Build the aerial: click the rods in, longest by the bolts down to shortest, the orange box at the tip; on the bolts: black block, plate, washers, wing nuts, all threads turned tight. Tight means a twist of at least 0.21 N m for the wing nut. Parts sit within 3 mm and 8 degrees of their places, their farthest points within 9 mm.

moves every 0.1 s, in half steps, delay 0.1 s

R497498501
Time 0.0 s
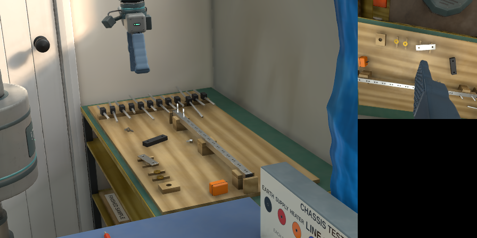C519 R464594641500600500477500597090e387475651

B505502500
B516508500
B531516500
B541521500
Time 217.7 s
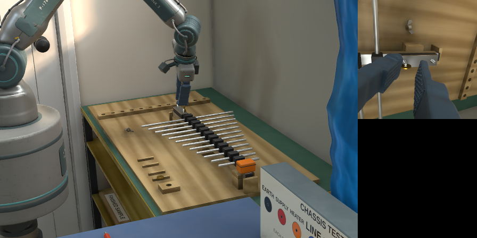C519 R491640718489595530481468593023e430514684

R497514498494486494500
hold
R498498499500500500500
hold
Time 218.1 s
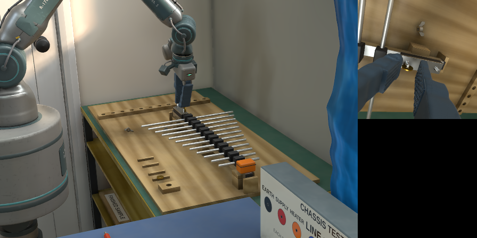C519 R491642717492597523465475591023e430514687

R498498499
R498504499
R498512499498502499500
R500520500
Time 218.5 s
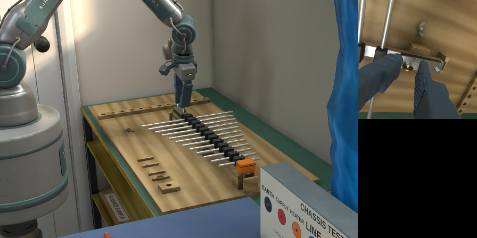C519 R491642717491597523466476591023e430514687

R498520503
R498518503
R498516503
R496514502
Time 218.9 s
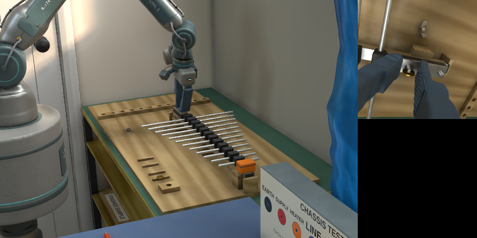C519 R491646718492597522467477591023e432516688

R497510501
R497506501
hold
hold
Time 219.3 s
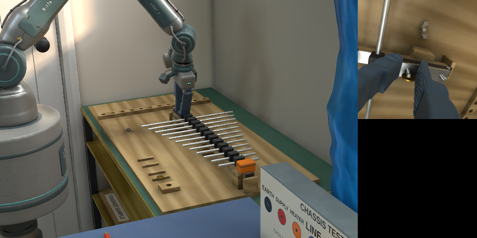C519 R491649718492597522467477591023e433517688

hold
hold
hold
R499500502500500500493
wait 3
R498500499
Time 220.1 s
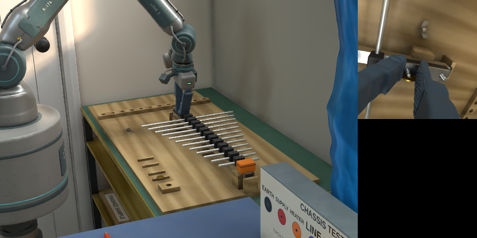C519 R491650718492597522467477591018e433518689

hold
R498500499500500500497
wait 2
R498488499
R498476499
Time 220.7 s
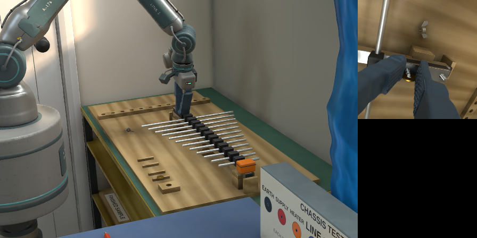C519 R491650718492597522467476591018e434518688

R498462499
R496460499499496502500
R492468502488480514500
R487480506477460528500
